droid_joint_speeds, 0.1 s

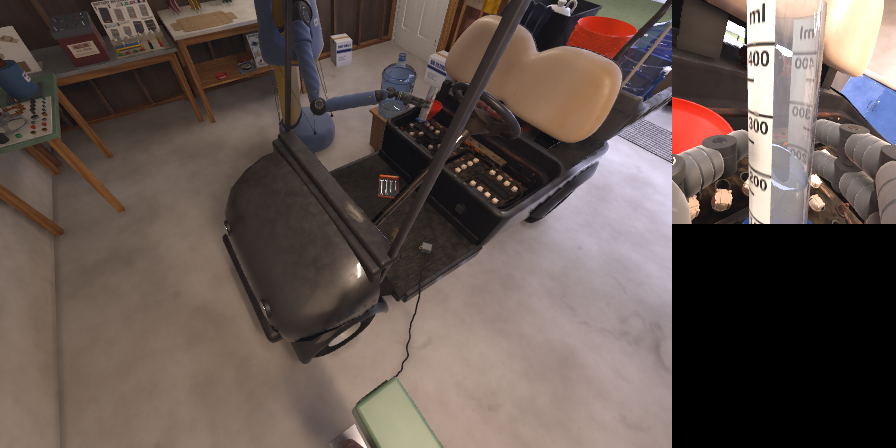R joints 22 41 -29 96 14 -33 108, 1008 -435 726, 98 -11 -15, -5 -92 40, 50, tips 0 -39 176, 15 33 178, -15 34 178. Torso joints 515. Base. Camera 685 -2346 1822, -10 58 -81, 99 16 0

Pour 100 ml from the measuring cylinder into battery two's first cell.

[0.07, 0.06, -0.13, 0.03, 0.00, -0.25, -0.38, 0.77, 0.000, 0.000, 0.000, 0.000, 0.000, 0.000, 0.000, 0.000, 0.000, 0.000, 0.000, 0.000, 0.00]
